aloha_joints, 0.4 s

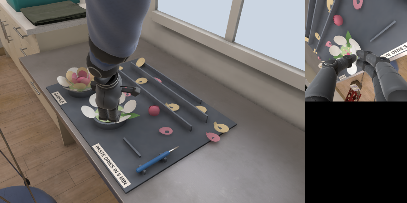R joints 49 97 -111 131 -7 -20 -108, 347 -470 126, 36 26 -90, -84 -32 -43, 0, tips 0 -9 177, 15 9 178, -15 10 178. Torso joints 921. Base. Camera -132 -900 634, 69 41 -60, 53 -85 3
[0.863, 1.693, -1.936, 2.292, -0.128, -0.353, -1.883, 0.00, 0.000, -0.009, 0.177, 0.015, 0.009, 0.178, -0.015, 0.010, 0.178, 0.921, 0.000, 0.000, 0.000]

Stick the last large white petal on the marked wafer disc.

[0.744, 1.608, -2.124, 2.250, 0.366, -0.238, -2.078, 0.00, 0.000, -0.003, 0.175, 0.015, 0.004, 0.176, -0.015, 0.007, 0.177, 0.921, 0.000, 0.000, 0.000]
